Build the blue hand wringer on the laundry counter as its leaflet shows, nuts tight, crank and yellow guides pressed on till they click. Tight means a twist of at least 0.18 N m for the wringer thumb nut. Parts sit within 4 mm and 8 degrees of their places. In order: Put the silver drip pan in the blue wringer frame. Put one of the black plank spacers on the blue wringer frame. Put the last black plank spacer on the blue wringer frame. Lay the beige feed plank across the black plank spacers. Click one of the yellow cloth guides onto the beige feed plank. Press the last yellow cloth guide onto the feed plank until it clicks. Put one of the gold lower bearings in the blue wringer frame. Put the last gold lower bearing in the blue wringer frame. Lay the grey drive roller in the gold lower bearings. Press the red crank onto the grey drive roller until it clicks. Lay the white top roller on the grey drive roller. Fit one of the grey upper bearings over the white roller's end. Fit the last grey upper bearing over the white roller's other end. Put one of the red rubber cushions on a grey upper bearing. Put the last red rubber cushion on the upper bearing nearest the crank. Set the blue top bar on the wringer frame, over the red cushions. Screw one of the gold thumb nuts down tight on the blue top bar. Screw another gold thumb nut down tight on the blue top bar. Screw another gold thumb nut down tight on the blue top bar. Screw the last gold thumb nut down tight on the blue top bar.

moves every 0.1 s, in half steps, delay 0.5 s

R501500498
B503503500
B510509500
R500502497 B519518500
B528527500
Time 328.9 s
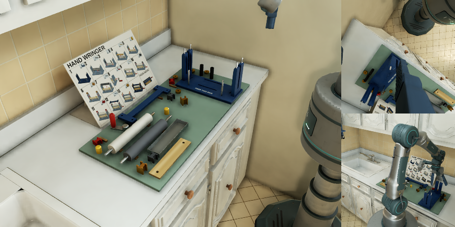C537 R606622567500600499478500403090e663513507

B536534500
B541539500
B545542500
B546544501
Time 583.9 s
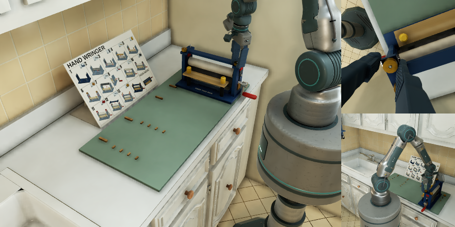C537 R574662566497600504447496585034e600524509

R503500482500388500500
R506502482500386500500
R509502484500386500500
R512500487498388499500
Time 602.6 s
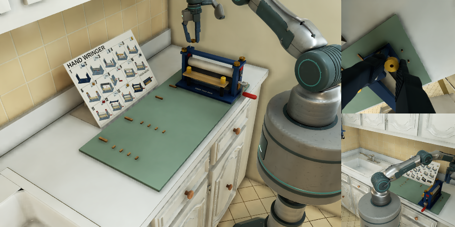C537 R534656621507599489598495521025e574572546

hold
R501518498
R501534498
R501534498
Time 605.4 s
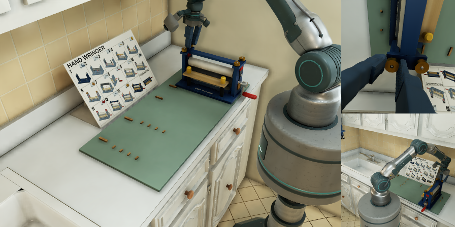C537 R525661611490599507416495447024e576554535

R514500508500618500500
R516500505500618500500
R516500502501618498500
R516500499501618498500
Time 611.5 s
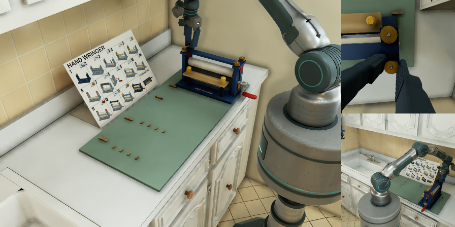C537 R526662614497600503449496586024e574560538

R512500497500568497509
R509500501498516499500
R502500504500456500500
R490500503500410500500
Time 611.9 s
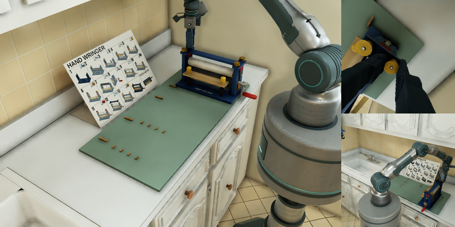C537 R529662615501600504541496591024e574560538

R486498502501390498500
R486500499502386501500
R486500495502386501500
R489500492500386500500
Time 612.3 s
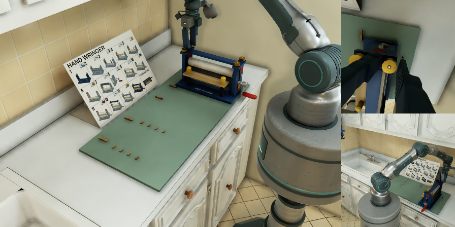C537 R530662615502600503555496583033e574561539

R488500489500388500500
R489500487500388503500
R493498485500388503500
R496498485500388500500
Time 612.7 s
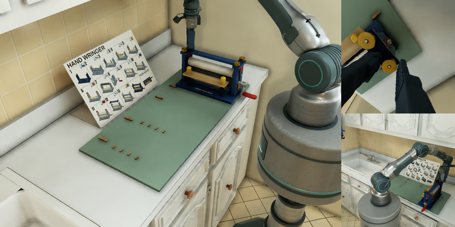C537 R527662616499600504475495597033e574561539

R497500483500388500500
R500500483500386500500
R506500482499386502500
R507500483499388502500
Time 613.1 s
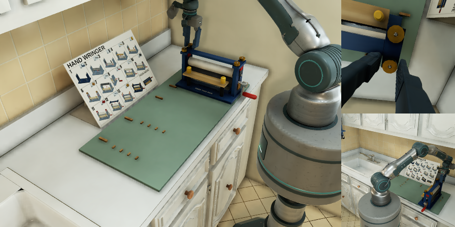C537 R524662614495600502411495545033e574561538

R511500485500388500500
R512498487500388500500
R515498489500388500500
R518500493500388500500
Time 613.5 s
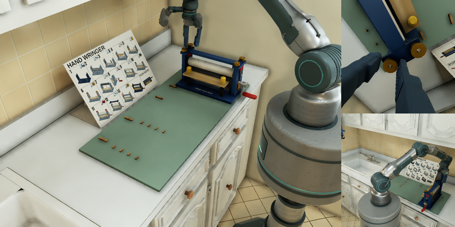C537 R524662611495600498404495473033e573561538

R518500496500388500500
R517500497501388498500
R516500502501386498500
R514500505501386498500
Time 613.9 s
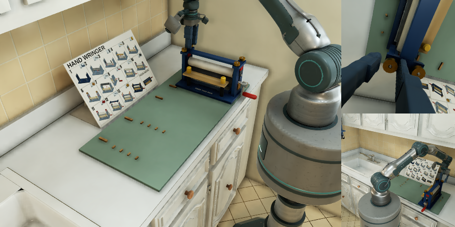C537 R526662608498600495466494406033e574560538

R513500509501388498500
R510498510500388500500
R509498511500388500500
R506500512501396498500
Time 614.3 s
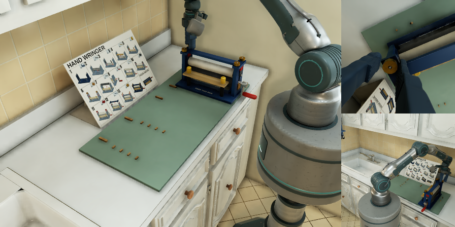C537 R529662608501600495538495408033e574560538

R502500507501434498500
hold
hold
hold
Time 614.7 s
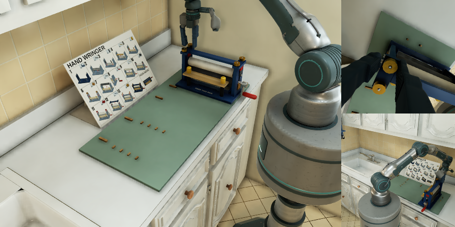C537 R531662611504600498597495477033e574560538

R498500496502500501487
R496500495500508500500
R496500492500546500500
R498500489500590500500
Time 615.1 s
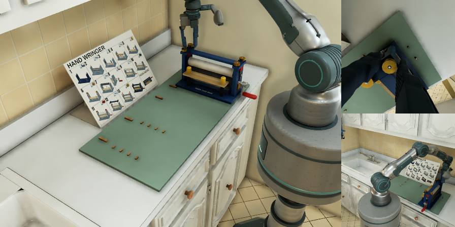C537 R532662612505600499600495507033e574561539

R498500486500610500500
R495500486500612500500
R494500488500612500495
R490500490499614502500
R490500493500614503500
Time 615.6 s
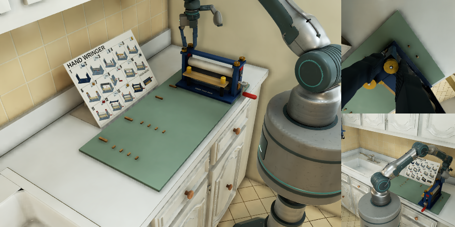C537 R531662611505600499598495483025e574561538

R488500496500612503500
R488500499500612500500
R489500502500612500500
R489500505500612503500
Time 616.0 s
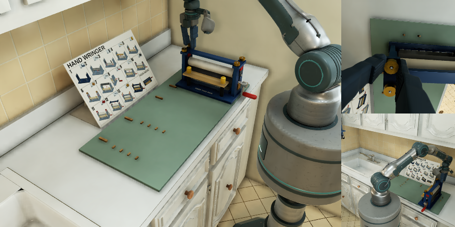C537 R529662609504600495553494415024e574561538

R490500507500612503500
R493500510502612501500
R495500511502614501500
R498500513502614501500
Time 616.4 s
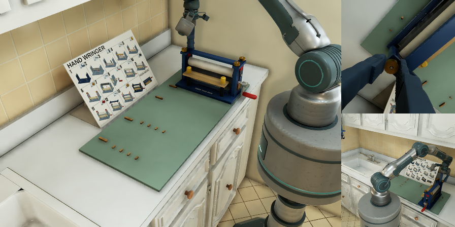C537 R527662609500600494471494404024e574561539

R501500513502612501500
R503500512503612500500
R506500512503612500500
R510500510503612500500
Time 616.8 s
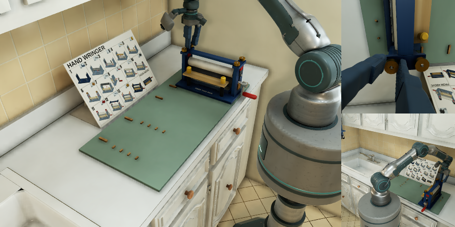C537 R525662610496600496409495458024e574561539

R511500508500612500500
R514500508500612500500
R515500503501612498500
R516500502501612498500
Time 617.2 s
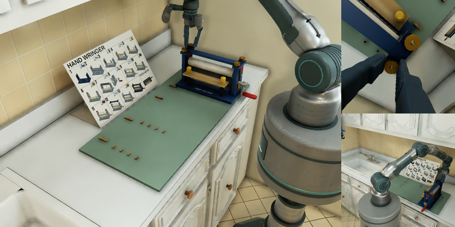C537 R524662613495600501409495540024e574561538

R516500499501612498500
R516500495500612497500
R515500493500606497510
R512500497500566500509
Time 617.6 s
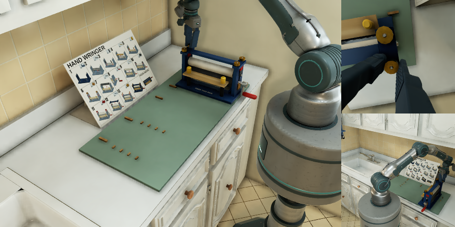C537 R526662615497600503459496591024e574561538

R509500501500516500500
R502500504501456498500
R490500503501410498500
R486498502500390500500
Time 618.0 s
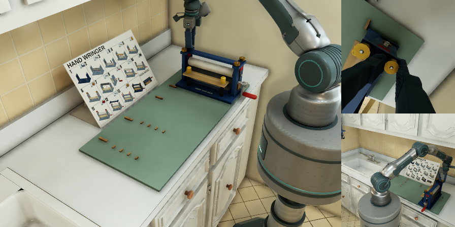C537 R529662615502600504550496586024e574560538

R486500499500386500500
R486500495500386500500
R486500492502386501500
R490498490502388501500
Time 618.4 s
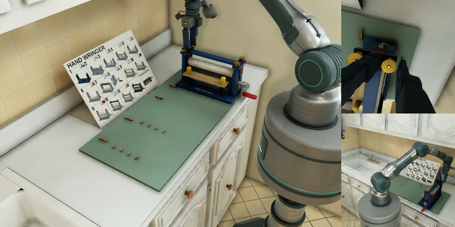C537 R530662615502600504547495588033e574561539

R491498489500388500500
R492500484499388502500
R495502484499386502500
R500500483500388500500
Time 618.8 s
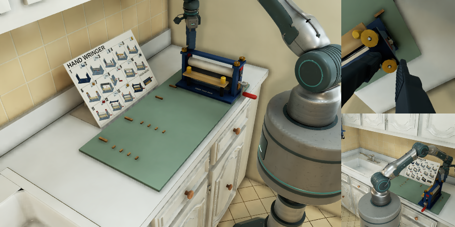C537 R526662616499600504465496594033e574561539

R501498481500388500500
R503498482499388502500
R506500485499388502500
R512500487500388500500
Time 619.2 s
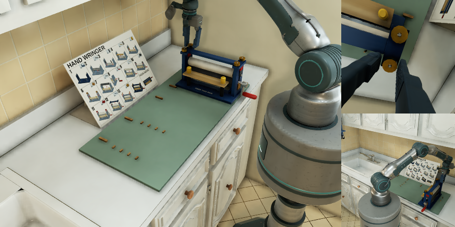C537 R524662613495600501407495536033e573561539

R515500486500386500500
R515498489500386500500
R516500492500388500500
R515500496500388500500
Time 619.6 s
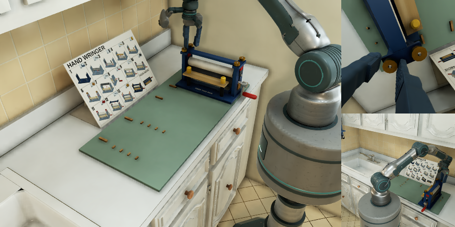C537 R524662610495600497411495454033e574561538

R517500500500388500500
R516500502501388498500
R515500503501388498500
R512498507501388498500
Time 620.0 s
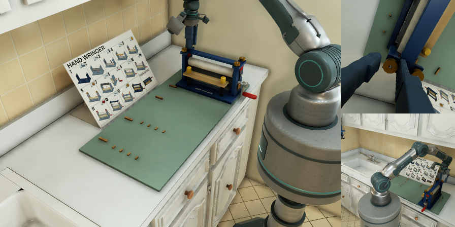C537 R527662608498600495476495403033e574560538

R512498511500388500500
R509500511500386500500
R506500512501394498500
R502500507501434498500
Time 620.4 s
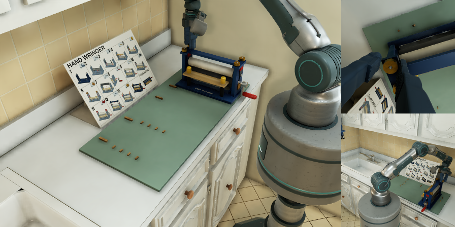C537 R530662609502600496556495418033e574560538

hold
hold
hold
R498500496502500501481
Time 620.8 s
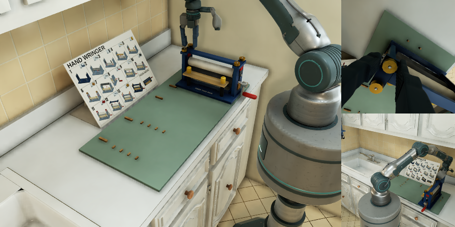C537 R532662611505600498599495488033e574560539

R495500496502508501500
R496500492500546500500
R498500489500588500500
R498500486500608500500
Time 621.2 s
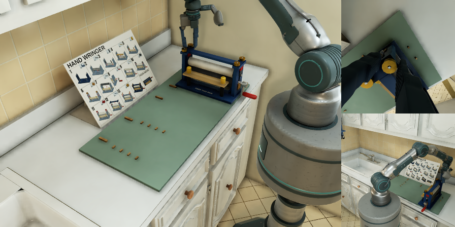C537 R532662612505600499600495507033e574561539

R495500486500612500500
R494500488499612502500
R491500491499612502500
R490500493499610502500
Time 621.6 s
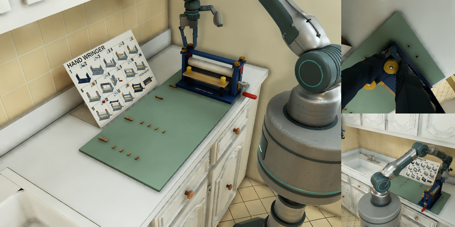C537 R531662611505600499598495484024e574561538

R489500495499610502500
R488500499499610502500
R489500502502612501500
R489500505502612501500
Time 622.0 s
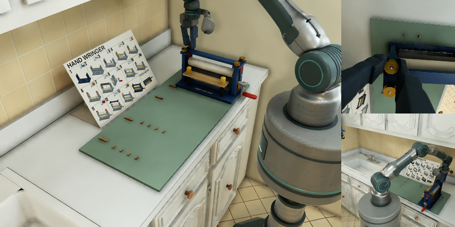C537 R529662609503600495554494416024e574561539

R491500506502610501500
R491500509502610501500
R496500509502606501500
R497500508502582501500
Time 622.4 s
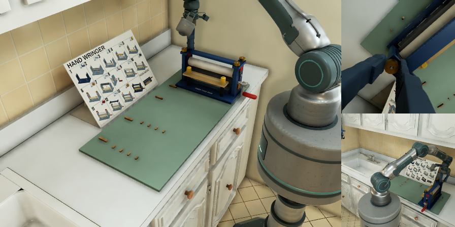C537 R527662609499600494474494404024e574561539

R500500507502558501500
R501498506502546501500
R501498506502544501500
R501498506502544501500
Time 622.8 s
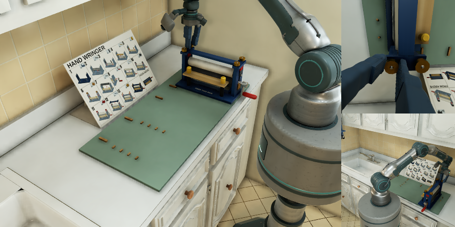C537 R525662610496600497411495454024e574561538

R502500504502544501500
R504500505502544501500
R504498505502544501500
R504498505502544501500
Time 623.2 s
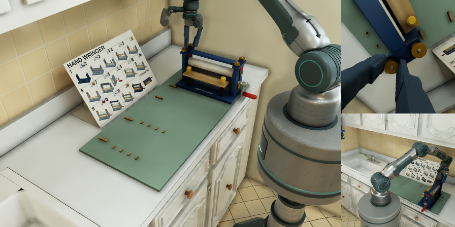C537 R524662611495600499400495497024e574561538

R504498505500542500500
R505498504500532500500
R501500496500488500500
hold
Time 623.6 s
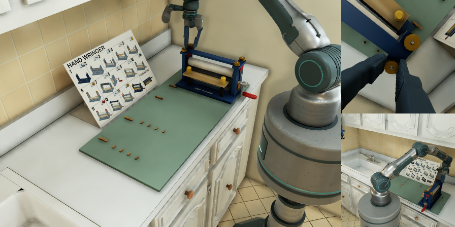C537 R524662612495600500405495530024e574561538

hold
hold
hold
hold
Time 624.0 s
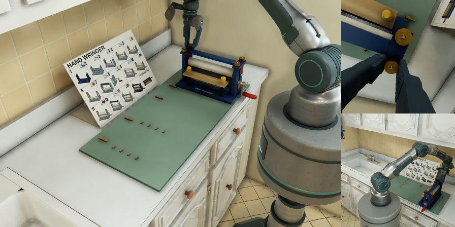C537 R525662613496600501414496550024e574561539

R502500497502498501510
R501500496502498501509
hold
R502500497
R504496498
R504480498
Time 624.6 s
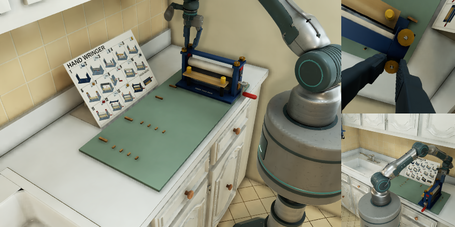C537 R525662613495600501410495543024e574561538

R505460496500500500507
R525448483
R549452467
R565454455
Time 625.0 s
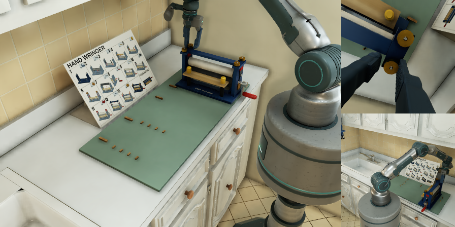C537 R524662613495600502410495543033e574560538

R570456452
R571460453
R567466455
R563484457
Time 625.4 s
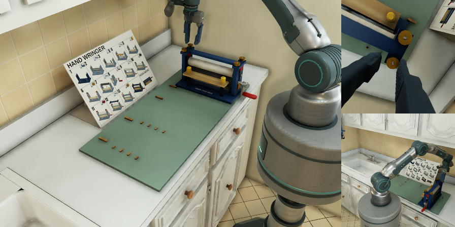C537 R528655611495600502410495543040e578552534

R554504463
R536520474
R517524487
R506518495
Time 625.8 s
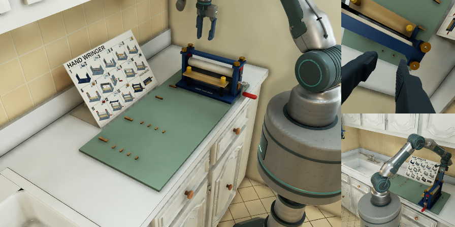C537 R542646601494600502410494543040e588538525

R502508497
hold
hold
hold
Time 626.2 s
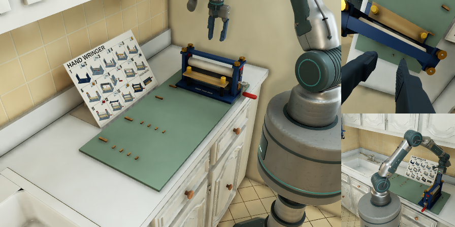C537 R552647595495600502410494543040e591534522

hold
hold
R502500497
hold
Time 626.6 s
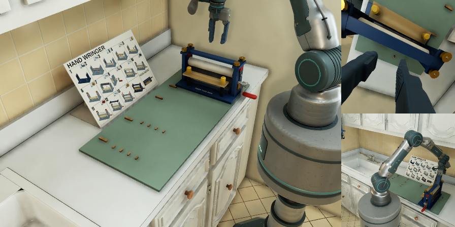C537 R552649595495600501410495543040e591535522

hold
hold
hold
hold
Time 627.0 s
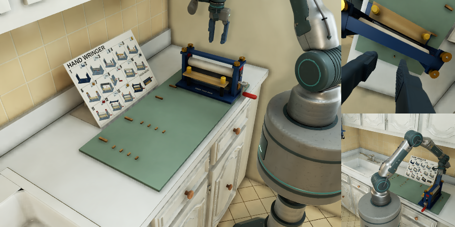C537 R552649595495600501410495543040e591535522

hold
hold
hold
hold
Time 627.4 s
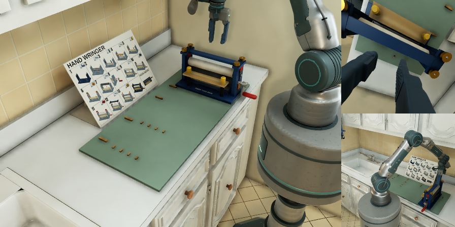C537 R552649595495600501410495543040e591535522

done
